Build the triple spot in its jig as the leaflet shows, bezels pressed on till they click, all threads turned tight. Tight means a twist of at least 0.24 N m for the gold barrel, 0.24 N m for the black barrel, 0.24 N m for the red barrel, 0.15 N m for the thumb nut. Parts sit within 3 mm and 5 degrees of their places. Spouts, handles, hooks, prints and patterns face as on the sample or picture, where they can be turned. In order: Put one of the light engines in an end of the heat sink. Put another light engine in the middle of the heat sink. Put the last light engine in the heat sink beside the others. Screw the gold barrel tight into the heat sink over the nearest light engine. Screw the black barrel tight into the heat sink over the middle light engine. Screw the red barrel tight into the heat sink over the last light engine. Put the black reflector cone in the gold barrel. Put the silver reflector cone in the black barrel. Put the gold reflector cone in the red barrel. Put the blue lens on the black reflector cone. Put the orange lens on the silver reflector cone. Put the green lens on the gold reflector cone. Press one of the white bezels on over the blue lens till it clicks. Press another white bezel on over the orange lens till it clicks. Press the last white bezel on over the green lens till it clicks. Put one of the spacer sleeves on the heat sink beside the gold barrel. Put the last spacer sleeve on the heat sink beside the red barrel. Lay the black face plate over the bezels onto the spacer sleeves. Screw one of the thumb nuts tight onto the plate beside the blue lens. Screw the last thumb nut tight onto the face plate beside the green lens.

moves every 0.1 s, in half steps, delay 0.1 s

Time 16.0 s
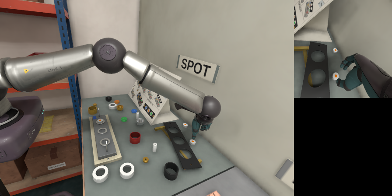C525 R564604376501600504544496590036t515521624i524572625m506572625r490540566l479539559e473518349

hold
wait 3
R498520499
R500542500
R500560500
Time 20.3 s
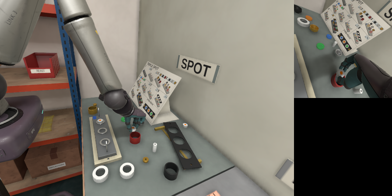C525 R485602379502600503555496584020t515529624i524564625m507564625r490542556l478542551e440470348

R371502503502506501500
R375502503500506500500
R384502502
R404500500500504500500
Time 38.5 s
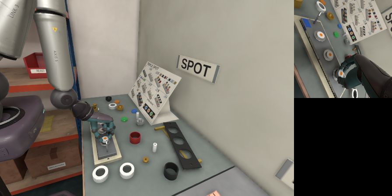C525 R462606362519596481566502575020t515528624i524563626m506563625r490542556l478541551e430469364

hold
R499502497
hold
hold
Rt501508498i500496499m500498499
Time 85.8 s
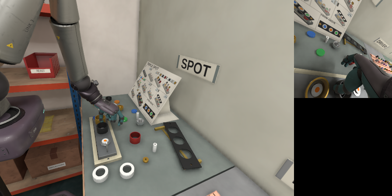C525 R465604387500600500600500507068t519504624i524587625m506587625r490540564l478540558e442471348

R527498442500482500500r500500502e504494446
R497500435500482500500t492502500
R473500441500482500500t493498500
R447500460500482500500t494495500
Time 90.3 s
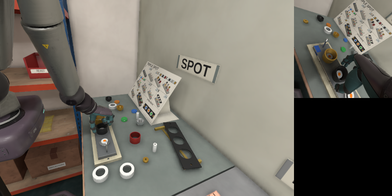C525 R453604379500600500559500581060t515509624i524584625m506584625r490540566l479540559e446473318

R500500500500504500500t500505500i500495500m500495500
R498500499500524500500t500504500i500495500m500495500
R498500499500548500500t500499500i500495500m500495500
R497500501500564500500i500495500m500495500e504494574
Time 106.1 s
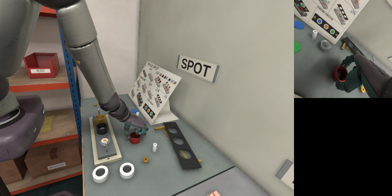C525 R493611375500600500592500540048t515515625i524578626m507578625r490540565l479539559e456482322

R489484496500496500500i499490498r500500497
R476468489500490500500t501522495i499488498m500488497r500500497l501501497
R448452478500482500500
R422446468500474500500r500500497l500500498
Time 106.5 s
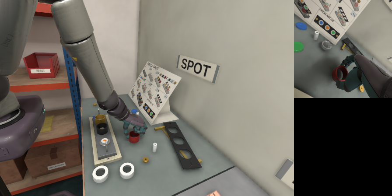C525 R490607374500600500590500545046t515517624i523577625m506577625r490540561l479540555e452478320

R401444458500468500500r500501497l500500498
R391448454500466500500
R394462453500466500500
R401478458500466500500t501522496r500501498l500501498
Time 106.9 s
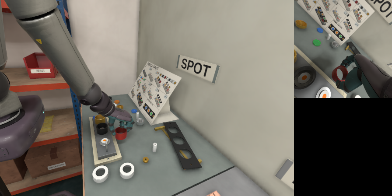C525 R473599367501600500579499561046t515516624i523577625m506577625r490541558l479540553e437469309

R421492466502472501500
R443498476502480501500
R467502485502488501500r499502499l500501499
hold
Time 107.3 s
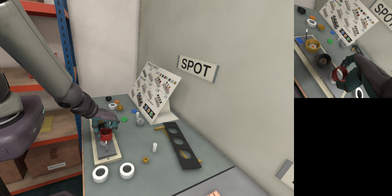C525 R461598362501600501570499571046t515516624i523577625m506577625r490542556l478541551e431470298

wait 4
R498498499
hold
hold
R498508499
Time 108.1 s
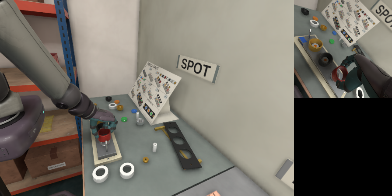C525 R461598362501600501570499572046t515516624i523577625m506577625r490543556l478542551e431470298

R498520499e528520494
R500526500e538528491
R500526500e537528493
R498520499498500499500e527522496
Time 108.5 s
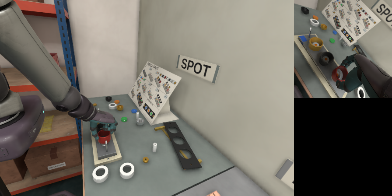C525 R461601362500600501570499572046t515516624i523577625m506577625r490543556l478542551e436474296

R498516499e520516497
R498508499e511510500
Re506504500
hold
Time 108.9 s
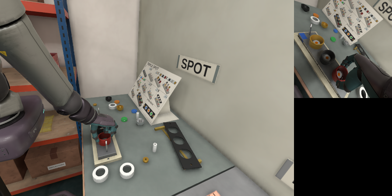C525 R461603362501600500570499572046t515516624i523577625m506577625r490543556l478542551e438475296

hold
hold
R497502501502536501500
R497502501502572501500
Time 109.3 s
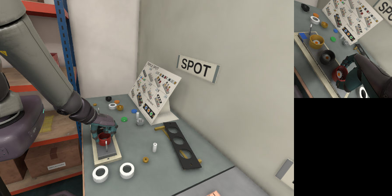C525 R461603362501600500570499571046t515516624i523577625m506577625r490543556l478542551e439475297

R499502502502602501500
R498502499500610500500e554504606
R499502497498610499500
R497502497497604501500t502517497i499492499m500492498
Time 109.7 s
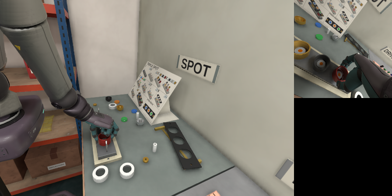C525 R461603362500600502597499523046t513516624i524576625m506577625r490543556l478542551e447475314

R495500496497576501500t500506500i500497500m500497500e533516564
R497500497t499499500i500501500m500501500
R500500496t500497500i500503500m500503500
R504498495t500495500i500505500m500504500
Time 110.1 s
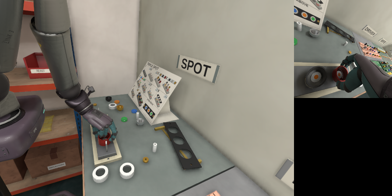C525 R461603362500600500599500483049t513515624i524578625m506579625r490543556l478542551e451477321

R508498497t501491500i500509500m500509500r500498504l500499504
R515498499t502493500i500506500m500506500r500499504l500499503
R525498518500496500500t502497500r500498507l501498505
R538500536500490500500l500500503
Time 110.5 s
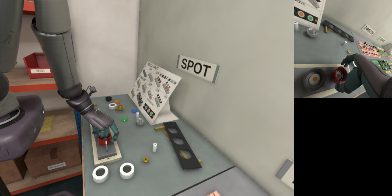C525 R463603362500600500598500483065t514506624i524586625m506586625r490541559l478540554e450477321

R553498540500486500500r500500503l500500503
R563500526500486500500t502504500r500500502
R565498499500486500500t501507500r500500502l501500502e496502473
R559500474501486498500t499508500
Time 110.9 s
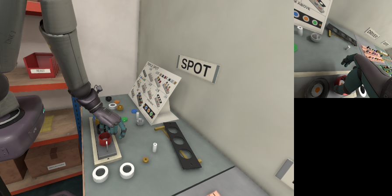C525 R471603368500600500599500490069t518502624i524586625m506586625r490541564l478540557e451477321

R539500449501484498500t497507500r500500501
R516500436501484498500t493505500r500500501l500499501
R483500438500484500500t492501500
R458500448500484500500t492496500
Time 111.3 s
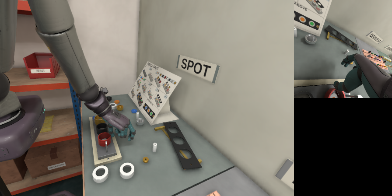C525 R478603360500600500600500498057t518515624i524586625m506586625r490540566l478539559e447475313

R438500472500484500500t495493500
R430500497500484500500t498491500l501500500e496502481
R436500527500484500500t500492500e513510505
R450502547500484500500t503493500
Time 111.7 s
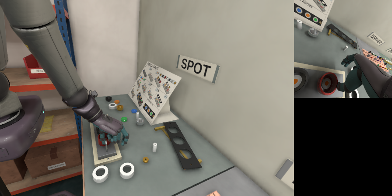C525 R469603356500600500600500507061t509510624i524586625m506586625r490540566l479539559e445475309

R473502565500484500500t505495500
R497500570500486500500t507498501
R525500563500486500500t507501501
R546498548500486500500t506504501
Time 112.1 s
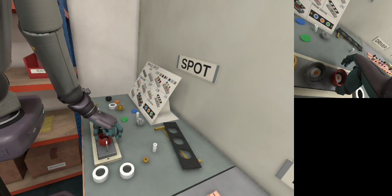C525 R465604366500600500599500517071t512500624i524586625m506586625r490540566l479539559e449476316

R560500521502486501500t504507501
R564500495502486501500t501509500e494502472
R553500467501486498500t498509500e486500452
R535498447501484498500t494507500e477498442
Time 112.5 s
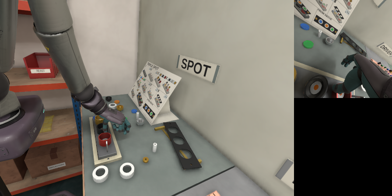C525 R474604370499600500597501525066t523505624i524586625m506586625r490540566l479539559e449476314

R508500435501484498500t491503500e471496435
R479500436500484500500t491498500e467498434
R452502452500484500500t493494500
R435502475500484500500t496491500
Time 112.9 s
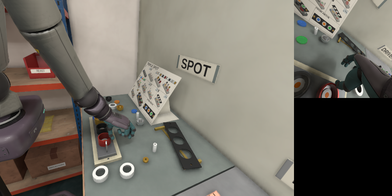C525 R476604361500600500594500533055t513516624i524586625m506586625r490540566l479539559e444476304

R430502503500484500500t499490500
R435500529500486500500t502491500
R452500552500486500500t504494500
R473500565500486500500t506498500
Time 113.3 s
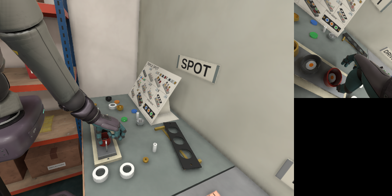C525 R466604361500600500591500542068t509504624i524586625m506586625r490540566l479539559e444476303

R504500568500486500500t507501500e530508544
R528500560500486500500t506504500
R549500540500486500500t504506500
R562500517500486500500t500507500
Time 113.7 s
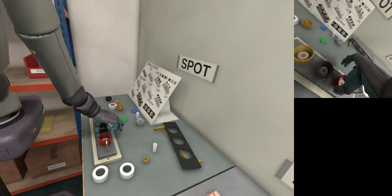C525 R466604372500600500587500549070t518501624i524586625m506586625r490540566l479539559e448478310

R561498487500484500500t498506500
R551498462501484498500t495506501
R529500441501484498500t491503501
R502500432500484500500t490498500
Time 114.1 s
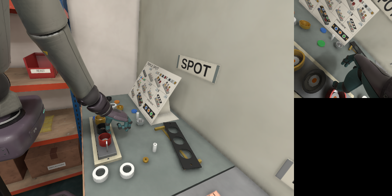C525 R475604371500600500582500557059t521513624i524586625m506586625r490540566l479539559e446477306

R472502440500484500500t492494500
R447502454500484500500t495491500
R432502481502486501500t499490500
R428502504502486501500t502491500e493510474
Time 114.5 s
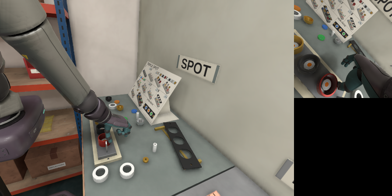C525 R471604362500600500577500564061t509511624i524586625m506586625r490540566l479539559e441478295

R438500532500486500500t504494500e513508505
R451500550500486500500t506497500
R462500543500490500500t506500500
R471500521t505503500
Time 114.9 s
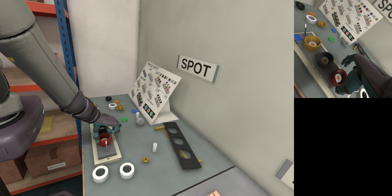C525 R462604365500600500572500570070t511501624i524586625m506586625r490540566l479539559e443479296

R490500477t503504500
R507498447500500500500t500504500
R514498447
R510498469
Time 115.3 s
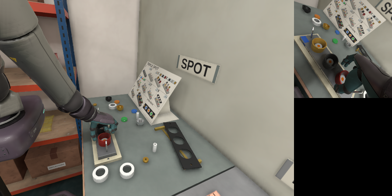C525 R460604364500600500570500571066t516506624i524586625m506586625r490540566l479539559e440479292

R504500491
hold
hold
hold
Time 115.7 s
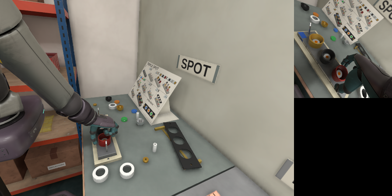C525 R461604361500600500570500571065t515506624i524586625m506586625r490540566l479539559e439479291

hold
Rt500506500i500495500m500495500
R499500502
Rt500506500i500495500m500495500
R499500502500504500500t499505500i500495500m500495500
R500500500500526500500t499504500i500495500m500495500
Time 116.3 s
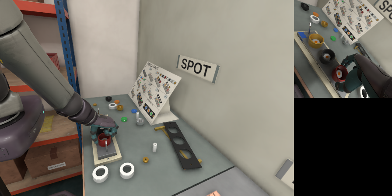C525 R461604361500600500570500571053t516513624i524581625m506581625r490540566l479539559e440479292

R500500500500550500500t500504500i500495500m500495500e526500533
R498500499500568500500t500499500i499500500m500495500
R498500499500574500500t501510499i499496499m500496499r500500499
R498500499498576499500t502522497i499491499m500492498r500500497l500500498e551514562
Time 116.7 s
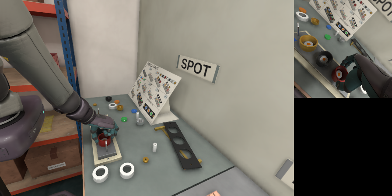C525 R461605362500600500587500549049t514513624i524577625m506576626r490540566l479539559e445479299

R498500499498576499500t503531493i499486497m500488496
R498498499498576499500r500500497l501500497
R498498499500576500500t504530493i498484497m499485496r500500497
R500498500500578500500r500500497l501501498e546526565
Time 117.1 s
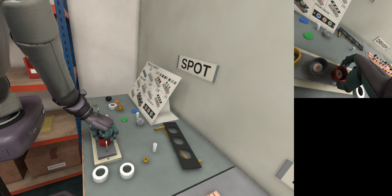C525 R461605361500600500600500506045t514516624i524576625m507576625r490540563l479539556e453482310

R500498500500578500500r500500497l500500498
R500500500498576499500
R498500499498572499500t503523495i499489498m500490497l500500499
R498498499500550500500t501508499i500496499m500497499r500500501l500501500
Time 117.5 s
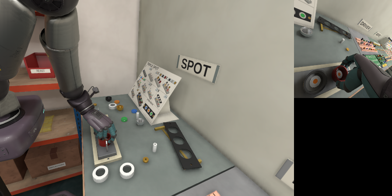C525 R461605361500600500592500461045t514516624i524576625m506575625r490540560l479539554e459487319

R498496499t500499500i500501500m500501500l500500501e507510509
R498496499500496500500t500497500i500503500m500503500e498500493
R498496499500474500500t500495500i500505500m500504500l501500501e491494484
R498496499500444500500t501494500i500507500m500507500r500500502l501500502
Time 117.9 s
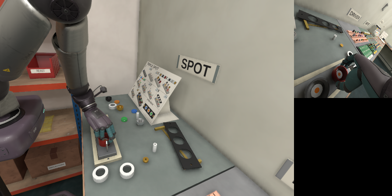C525 R461604362500600500586500449051t514513624i524579625m506578625r490540561l478539555e460487320

R499498497500420500500t501497500i500504500m500505500l500500503
R499498497500402500500r500500502l500499503e453468428
R496498499500396500500m501500500r500500502l500500502
R498498499500394500500r500500502l500500502
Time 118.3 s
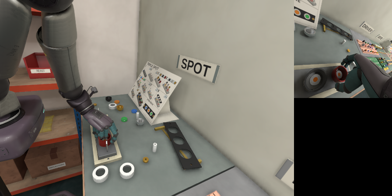C525 R462604362500600500599500485060t514509624i524584625m506584625r490540563l478539558e455483313

R498498499501392498500t501501500r500500502e429476406
R498500499501392498500
R497500497502398501500t500505500i500495500m500495500r500500501
R498502495500428500500t500505500
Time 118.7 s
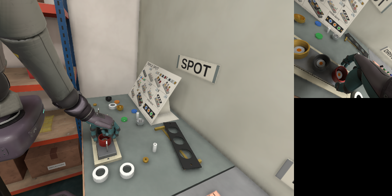C525 R461604362500600500585500553059t515510624i524584625m507583625r490540565l478539560e442478296

R498502495500466500500t500505500i500495500m500495500
R499502497500514500500t500504500i500495500m500495500e508508497
R498502499502548501500t500504500i499500500m500499500
R498502499502568501500t500505500i499498500m500497499
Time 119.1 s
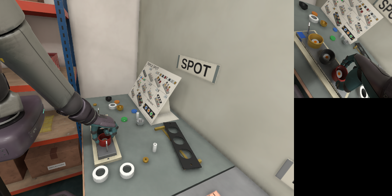C525 R461604361500600500575500566049t515514624i524578625m507578626r490540566l478539560e441479293

R498500499500576500500t502516498i499493499m499492498r500501498l501500498
R498500499500576500500t503526494i499487498m499487496r500500497
R500500500498576499500t503528493i499486498m499486496r500500497l501500497
R500500500498576499500t503529493i499485498m500485496r500500497e553522568
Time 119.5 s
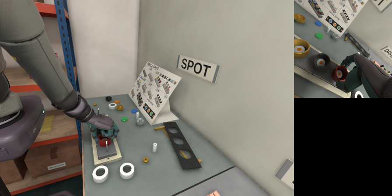C525 R461605361500600501596500528046t515517624i524577625m506577625r490540564l479539558e449481303

R500500500498578499500r500500497l501500497
R500500500500578500500r500500497
R498500499500578500500r500500497l500500498
R500500500500578500500r500501497l500500498e538528553
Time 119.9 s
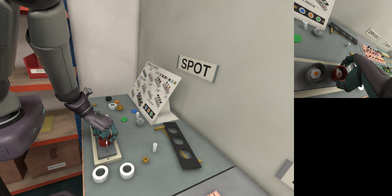C525 R461605361500600500599500483046t515516624i524577625m506577625r491540560l479539555e457485314

R497500501498572499500t502523495i499489498m499489497r500500498
R498498499498552499500t502508499i499497499m500496499r500500501l501500500
R498498499500526500500t502499500i500502500m500501500l500500501
R498496499500498500500t504497500i499504500m500502500
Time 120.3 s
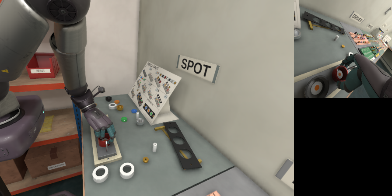C525 R461605362500600500585500448047t511516624i525577625m507578625r491540559l479539553e461488320

R498496499500478500500t504495500i500505500m500504500l500500501
R498496499500468500500t502493500i500506500m500506500r500500502l500500502
R499498497500466500500t501496500i500504500m500504500e487490473
R498498499500464500500t500499500m500501500r500500502l500500502
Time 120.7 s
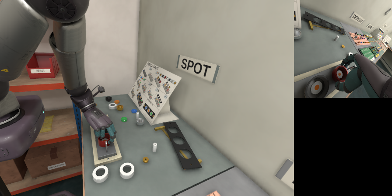C525 R461604362500600500591500458059t515509624i524583625m507584625r491540561l479539555e459486318

R499498497500464500500i499500500r499500502l500500502
R500498500500464500500t500501500
R498500499500462500500r500500502l500500502
R498500499500442500500r500500502e471484453
